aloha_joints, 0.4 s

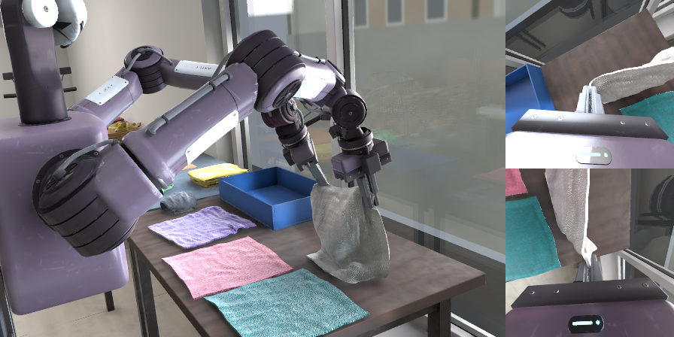R joints 121 4 -128 63 -64 31 -115, 653 -71 194, 25 -1 -97, 97 -8 25, 3. L joints 122 23 -121 85 -60 5 -58, 658 122 200, 50 0 -87, -45 -86 -25, 3. Torso joints 652. Base. Camera -5 -877 544, 42 87 -25, 89 -45 -8
[2.132, 0.396, -2.107, 1.480, -1.052, 0.079, -1.015, 0.03, 2.119, 0.073, -2.235, 1.105, -1.120, 0.535, -2.006, 0.03, 0.652, 0.000, 0.000, 0.000]

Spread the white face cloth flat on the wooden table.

[2.013, 0.351, -2.168, 1.348, -0.913, 0.000, -1.101, 0.04, 1.989, 0.081, -2.213, 1.064, -0.994, 0.312, -1.895, 0.00, 0.652, 0.000, 0.000, 0.000]
